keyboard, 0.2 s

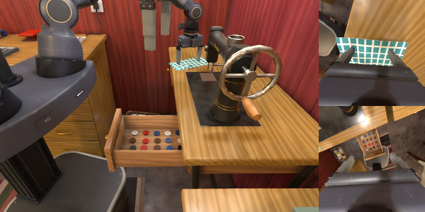R -2 113 426, 0 100 0, -27 0 -96, 110. L 147 357 901, 0 100 0, 92 0 39, 104. Camera 1130, 0 58 81, 100 0 0

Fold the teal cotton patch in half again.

L> a7 s1 e13
